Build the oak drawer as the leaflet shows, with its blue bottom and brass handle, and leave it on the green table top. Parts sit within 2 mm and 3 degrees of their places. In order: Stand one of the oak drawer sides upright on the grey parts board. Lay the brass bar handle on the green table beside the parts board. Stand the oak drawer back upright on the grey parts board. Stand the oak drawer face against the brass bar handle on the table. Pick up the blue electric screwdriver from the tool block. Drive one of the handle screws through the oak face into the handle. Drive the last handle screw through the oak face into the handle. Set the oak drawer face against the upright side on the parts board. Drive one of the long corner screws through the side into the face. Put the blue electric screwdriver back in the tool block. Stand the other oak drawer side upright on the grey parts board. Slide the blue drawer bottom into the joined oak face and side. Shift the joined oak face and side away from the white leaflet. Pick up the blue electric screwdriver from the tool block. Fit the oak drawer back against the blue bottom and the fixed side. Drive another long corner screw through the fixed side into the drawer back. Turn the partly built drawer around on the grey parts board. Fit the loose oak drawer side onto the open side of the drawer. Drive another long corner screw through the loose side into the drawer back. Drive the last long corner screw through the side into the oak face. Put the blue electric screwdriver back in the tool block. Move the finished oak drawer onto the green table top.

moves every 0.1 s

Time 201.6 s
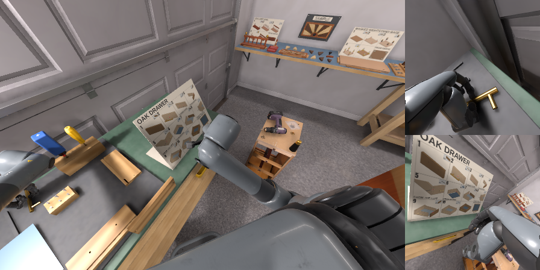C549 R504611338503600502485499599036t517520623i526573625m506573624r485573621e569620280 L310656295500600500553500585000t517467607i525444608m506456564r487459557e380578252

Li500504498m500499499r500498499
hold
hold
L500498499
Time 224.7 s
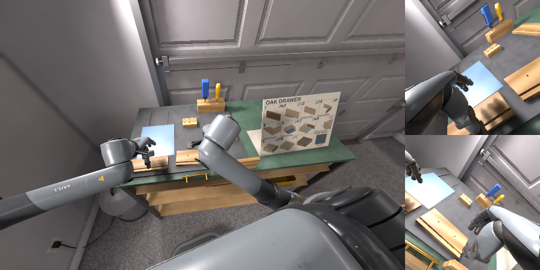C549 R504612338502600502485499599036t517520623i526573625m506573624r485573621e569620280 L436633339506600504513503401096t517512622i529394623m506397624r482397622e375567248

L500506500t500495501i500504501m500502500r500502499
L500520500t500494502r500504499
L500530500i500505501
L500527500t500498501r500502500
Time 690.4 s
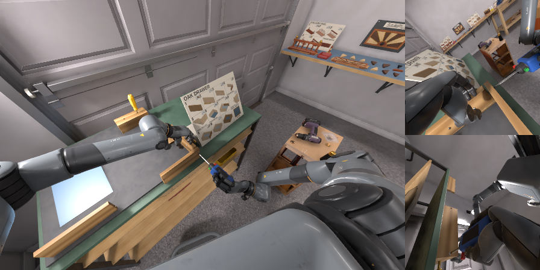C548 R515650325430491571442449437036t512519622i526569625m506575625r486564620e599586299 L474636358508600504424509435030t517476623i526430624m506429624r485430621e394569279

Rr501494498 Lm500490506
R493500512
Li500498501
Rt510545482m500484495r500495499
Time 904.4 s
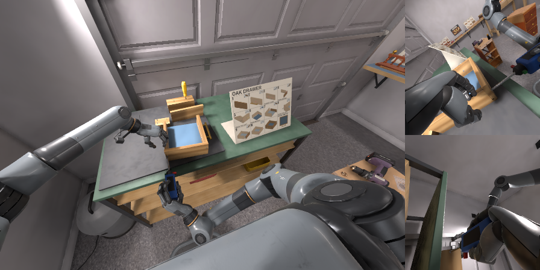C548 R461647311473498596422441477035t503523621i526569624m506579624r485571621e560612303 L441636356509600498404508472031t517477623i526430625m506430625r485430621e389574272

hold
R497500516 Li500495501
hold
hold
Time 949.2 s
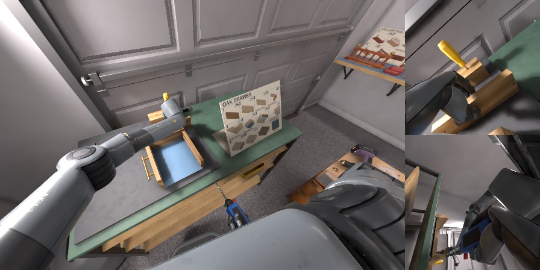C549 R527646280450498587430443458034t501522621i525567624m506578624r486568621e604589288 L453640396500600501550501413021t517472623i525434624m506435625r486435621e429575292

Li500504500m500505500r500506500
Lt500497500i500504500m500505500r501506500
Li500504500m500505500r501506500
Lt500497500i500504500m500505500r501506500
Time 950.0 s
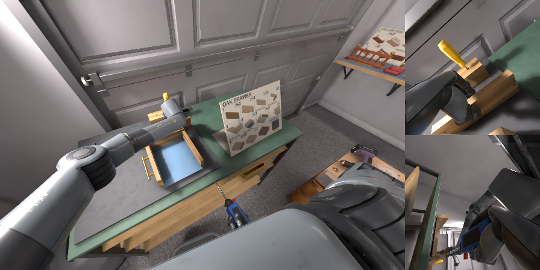C549 R527646280450498587430443458034t501522621i525567624m506578624r486568621e604589288 L452640396500600501550501413014t517473623i524443625m506442625r486442621e429575292

Lt500491499i500504499m500503499r500501500
Lt503472491i499513494m500508496r500503499
Lt505458480i498522489m500513494r500506498
Lt507456475i498526485m500514492r501507497
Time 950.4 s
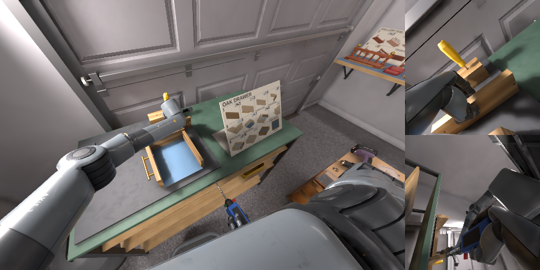C549 R527646280450498587430443458034t501522621i525567624m506578624r486568621e604589288 L453641396500600501550501413009t517469623i524443624m506443624r486442621e429575292

Lt507456475i498527485m500516492
Li498528485
hold
hold
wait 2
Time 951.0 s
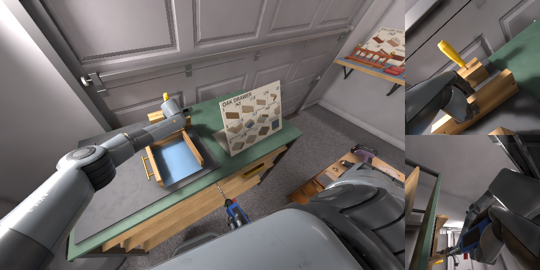C549 R527646280450498587430443458034t501522621i525567624m506578624r486568621e604589288 L453641396500600501550501413008t517468623i524443625m506443624r486443621e429575292

hold
hold
hold
L499496500
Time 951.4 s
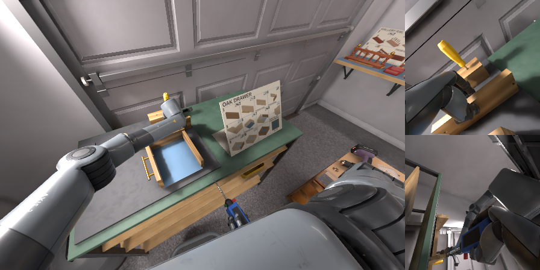C549 R527646280450498587430443458034t501522621i525567624m506578624r486568621e604589288 L453641396500600501550501413008t517468623i524443625m506443624r486443621e429575292

L499490500
L500481499
L501473498
L501463496
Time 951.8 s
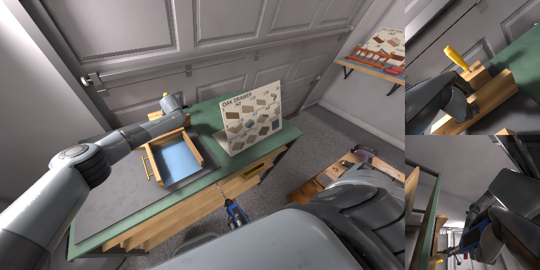C549 R527646279450498587430443458034t501522621i525567624m506578624r486568621e604589288 L452635396500600501550501413008t517468623i524443625m506443624r487443620e426573292

L502459493
L504460485e479486498
L506467476e475488495
L509476465e472493491
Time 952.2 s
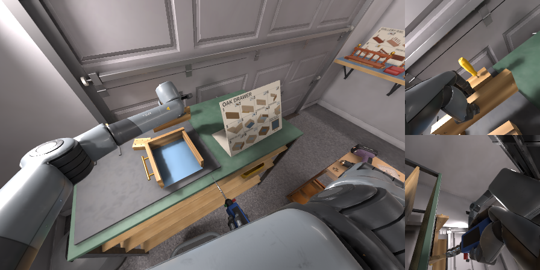C549 R527646279450498587430443458034t501521621i525567624m506578624r486568621e604588288 L454618390500600501550501413008t517468623i524443625m506443624r487443620e417568291

L512485456
L514493449
L515497446
L516500444e481508486
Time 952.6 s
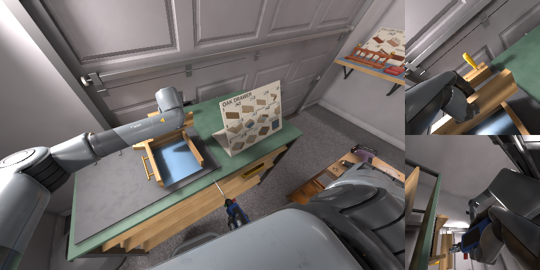C549 R527646280450498587430443458034t501522621i525567624m506578624r486568621e604588288 L460613370500600502550501413008t517468623i524443625m506443624r487443620e406570285

L517500443e485509487
L517500443e489509489
L517500443e491509490
L517501443e494510492
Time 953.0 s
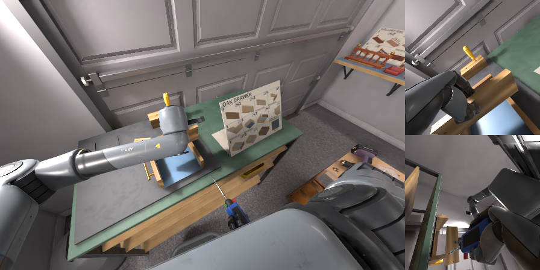C549 R527646280450498587430443458034t501522621i525567624m506578624r486568621e604589288 L467613346500600502550501413008t517468623i524443625m506443624r487443620e400573280

L517502444e497512493
L516506448e501513495
L516510455e504513497
L513519466e505514497
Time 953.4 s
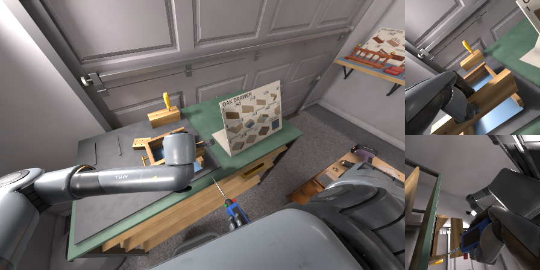C549 R527646280450498587430443458034t501522621i525567624m506578624r486568621e604588288 L474615324500600501550501413008t517468623i524443625m506443624r487443620e400578278

L509526478e505514496
L505531489e503512495
L502532496e501510495
L500528500e500508495
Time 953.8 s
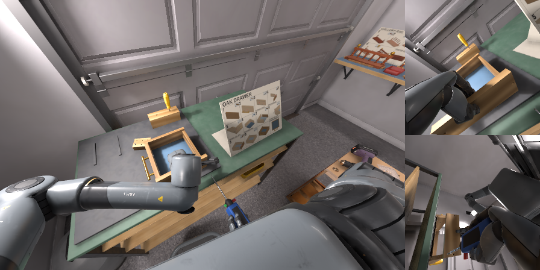C549 R527646280450498587430443458034t501522621i525567624m506578624r486568621e604588288 L477628318500600501550501413008t517468623i524443625m506443624r487443620e402584276

L499522502e499505496
L499514502
L499508501
hold
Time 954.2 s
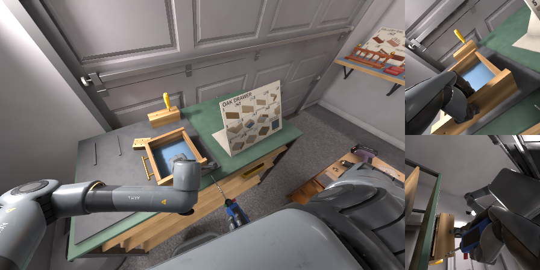C549 R527646280450498587430443458034t501522621i525567624m506578624r486568621e604589288 L477635319500600500550500413008t517468623i524443625m506443624r487443620e402586274

hold
hold
hold
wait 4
L499500499
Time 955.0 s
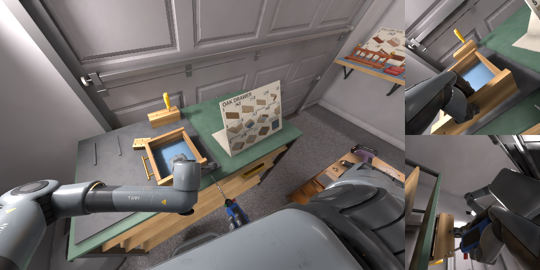C549 R527646280450498587430443458034t501521621i525567624m506578624r486568621e604589288 L476635319500600500550500413008t517468623i524443625m506443624r487443620e402586274

L499502499500501500500
L499504499
L498505499501501499500
L498506498501501499500
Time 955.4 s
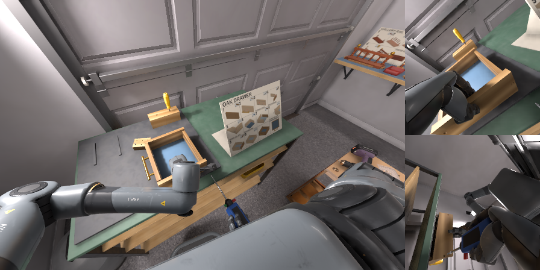C549 R527646280450498587430443458034t501521621i525567624m506578624r486568621e604588288 L476637319500600501549501413008t517468623i524443625m506443624r487443620e401586273

L499505498
L500505499500501500500
L500505499
L500505499
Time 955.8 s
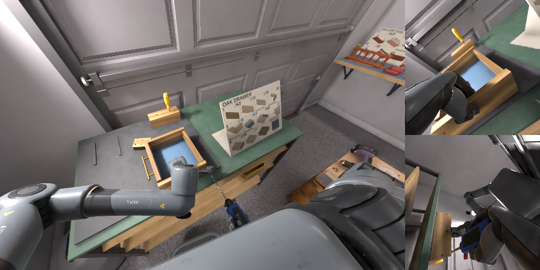C549 R527646280450498587430443458034t501522621i525567624m506578624r486568621e604588288 L476640318501600501547501412008t517468623i524443625m506443624r487443620e400586272

L500504500
L500504500
L500499499
hold
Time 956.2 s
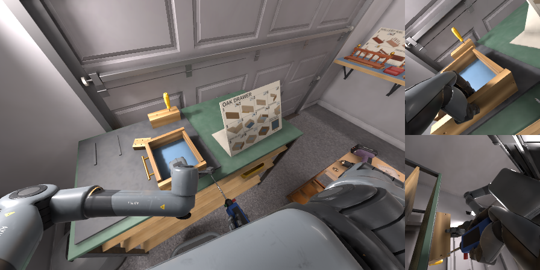C549 R527646280450497587430443458034t501522621i525567624m506578624r486568621e604589288 L476640318501600501547501412008t517468623i524443625m506443624r487443620e400587273

Lt508457476i498529484m500516492r500505498
hold
hold
hold
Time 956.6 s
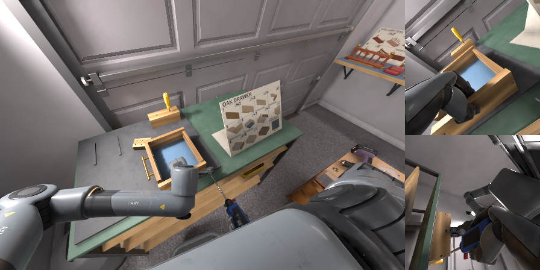C549 R527646280450498587430443458034t501522621i525567624m506578624r486568621e604589288 L476640318501600501547501412008t517468623i524443625m506443625r487443620e400587272

hold
hold
hold
hold
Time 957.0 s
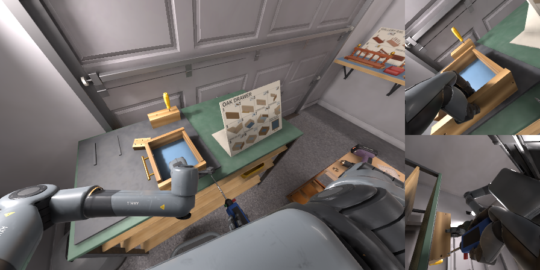C549 R527646280450498587430443458034t501522621i525567624m506578624r486568621e604588288 L476640318501600501547501412008t518468623i524443625m506443625r487443620e400587272

hold
hold
R497500504 L499499501
R494501508 L499499502
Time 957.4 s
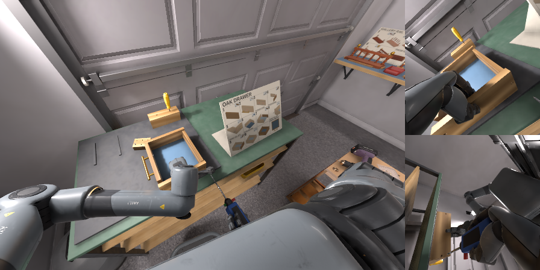C549 R526646281450497587430443458034t501521621i525567624m506578624r486568621e604589288 L475640319501600501547501412008t518468623i524443625m506443625r487444620e400587272

R493502510 L498500503
R493502510 L498500503500501500500
R493502510 L498500503
R493502510 L498500503
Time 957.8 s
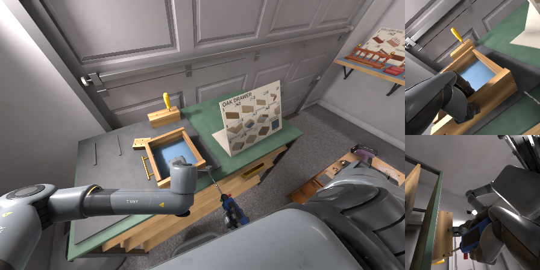C549 R523647285450497587430443458034t501521621i525567624m506578624r486568621e603589290 L475640320501600501547501411008t518468623i524443625m506443625r487444620e400586272

R493502510 L498500503
R493502509 L498500503500501501500
R495501507
R497500504 L499500501
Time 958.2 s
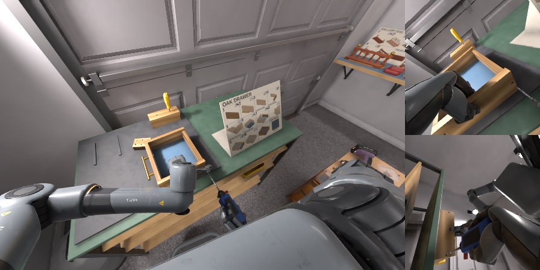C549 R521648289450497587430443458034t501521621i525567624m506578624r486568621e602590291 L474640321500600501546501411008t518468623i524443625m506443625r487444620e399586272

L499500501
hold
hold
hold
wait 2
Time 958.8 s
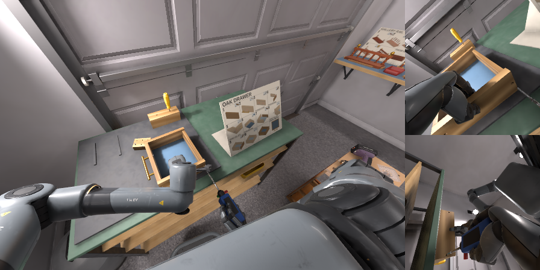C549 R521648289450497587430443458034t501521621i525567624m506578624r486568621e601590291 L474640321500600501546501411008t518468623i524443625m506444625r487444620e399586272

hold
Rt513545483m501484496
hold
hold
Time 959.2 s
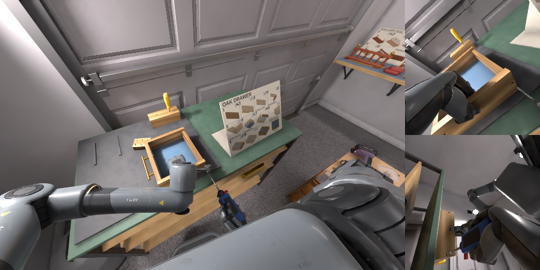C549 R521648289450497587430443458034t501522621i525567623m506578624r486568621e601590291 L474640321500600501546501411008t518468623i524443625m506444625r487444620e399586272

R499499502
R498499504
R497500505
R498500505
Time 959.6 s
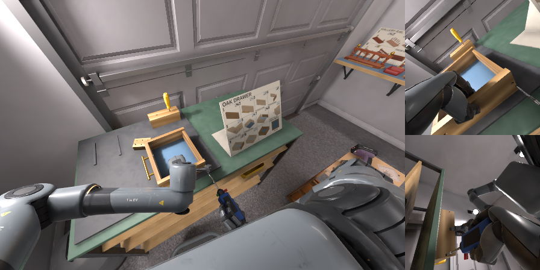C549 R520648290450497587430443458034t500522621i525567623m506578624r486568621e601589292 L474640321500600501546501411008t518468623i524443625m506444625r487444620e399586272

R498499504
R498499503
hold
R499500502
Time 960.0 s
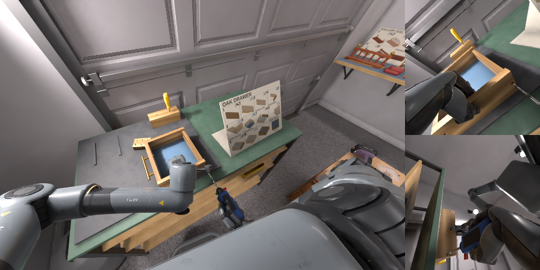C549 R519648291450497587430443458034t500522621i525567623m506578624r486568621e601589292 L474640321500600501546501411008t518468623i524443625m506444625r487444620e399586272

R499500502 Lt506457476m500516491r500504499
R498499502
R498499502t515545483i498477491
R499499502
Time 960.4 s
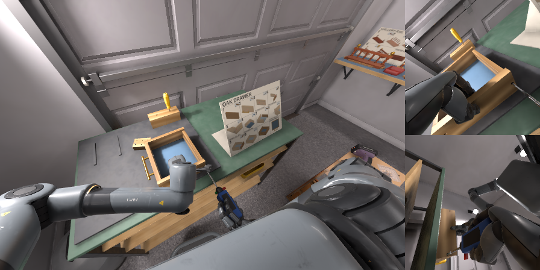C549 R519648292450498587430443458034t501522621i525567623m506578624r486568621e601589292 L474640321500600501546501411008t517468623i524443625m506444624r487444621e399586272

R499500502
R498500502
R498499503
R498499503
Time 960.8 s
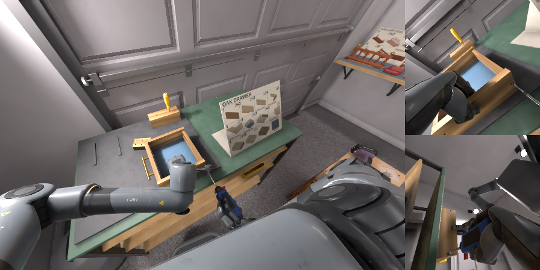C549 R518648293450497587430443458034t501521621i525567623m506578624r486568621e601589293 L474640321500600501546501411008t517468623i524443625m506444624r487444621e399586272

R498499503
R498500503
R498500503
R498499502
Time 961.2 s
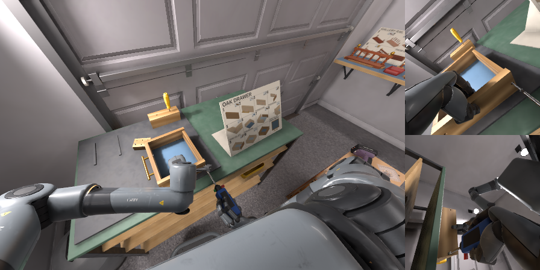C549 R518648294450497587430443458034t501521621i525567623m506578624r486568621e600589293 L474640321500600501546501411008t517468623i524443625m506444624r487444621e399586272

R498499502
R499499502
R499500502
hold
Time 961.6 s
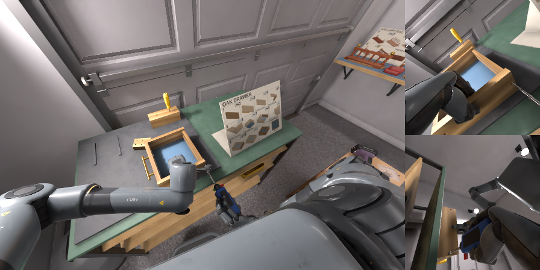C549 R517648295450497587430443458034t501521621i525567623m506578624r486568621e600589294 L474640321500600501546501411008t517468623i524443625m506444624r487444621e399586272

hold
hold
hold
hold
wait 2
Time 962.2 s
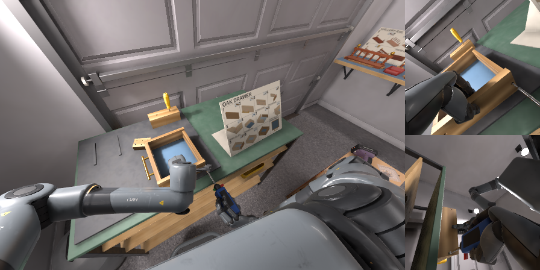C549 R517648295450497587430443458034t501521621i525567623m506578624r486568621e600589294 L474640321500600501546501411008t517468623i524443625m506444624r487444621e399586272

Lt505460480i498527486m500515492r500505498
Lt502481494i499513495m500507497r500502499
Lt500501500i500499500m500499500r500499500
hold
Lt500501500i500498500m500498500r500498500
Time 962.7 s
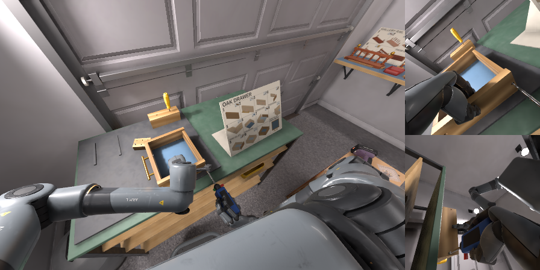C549 R517648295450498587430443458034t501521621i525567623m506578624r486568621e600589293 L474640321500600501546501411012t517471623i525442625m506442625r487443621e399586272

Lt500501500i500498500m500498500r500497500
Lt500503500i500496500m500496500r500496500
Lt500507500i501490500m500490500r499490500
Lt500511500i501487500m500487500r499489500
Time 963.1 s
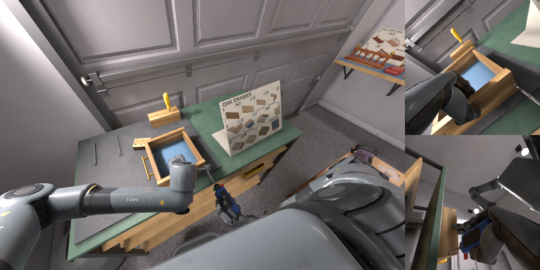C549 R517648295450498587430443458034t501521621i525567623m506578624r486568621e600589293 L474640321500600501546501411020t517474623i525437625m506437625r486438621e399586272

Lt500506500i501490500r499489500
hold
Rt516545483
hold
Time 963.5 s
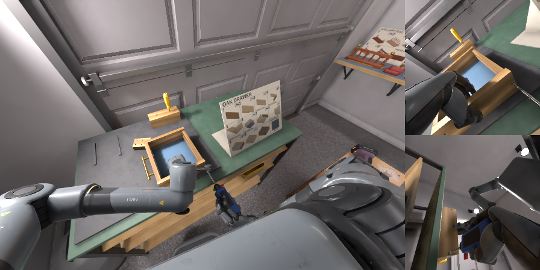C549 R517648295450498587430443458034t501521621i525567623m506578624r486568621e600589293 L474640321500600501546501411036t517480623i526427625m506427625r485427621e399586272

hold
hold
hold
Rr500495499
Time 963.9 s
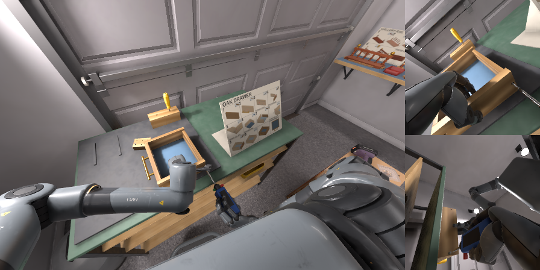C549 R517648295450498587430443458035t502521621i525567624m506577624r486568621e600589293 L474640321500600501546501411036t517480623i526427625m506427625r485427621e399586272

L500499500
L500496500
L500490500
Rt514545483r500496499 L499484500
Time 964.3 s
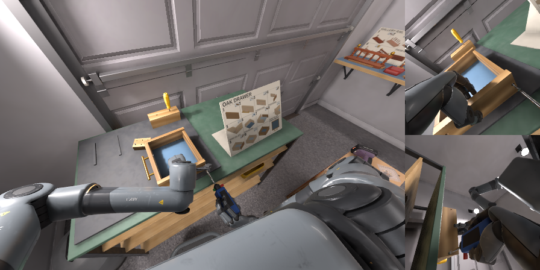C549 R517648295450497587430443458035t502521621i525567624m506577624r486568621e600589293 L474638321500600501546501411036t517480623i526427625m506427625r485427621e399585273

L498480506
L497477514e499488507
L496481527e501486510
R500499500 L494487539500499500500e504487511
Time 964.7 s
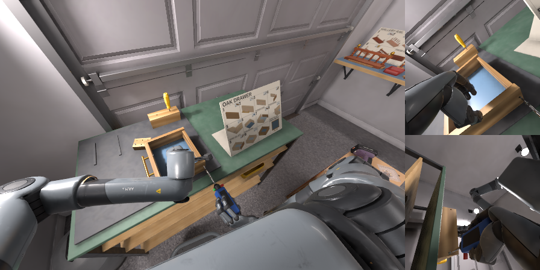C549 R517648295450497587430443458035t502521621i525567624m506578624r486568621e600589294 L473630328500600501546501411036t517480623i526427625m506427625r485427621e399581275

L492491550e507488512
L491495556500499500500e511489514
L491497559500499500500e515489516
L491498560500498500500e519490517
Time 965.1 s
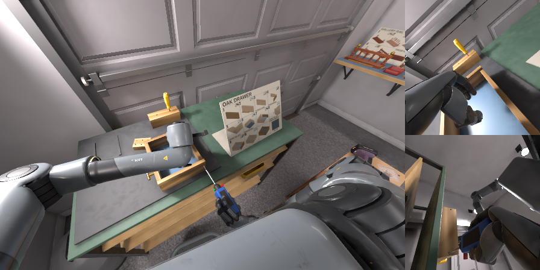C549 R517648295450498587430443458035t502521621i525567624m506578624r486568621e600589293 L469628351500600500547500412036t517480623i526427625m506427625r485427621e404576281

L491499558e521492516
L490501554501499500500e523493516
L490504546501499500500
L490506537501499500500
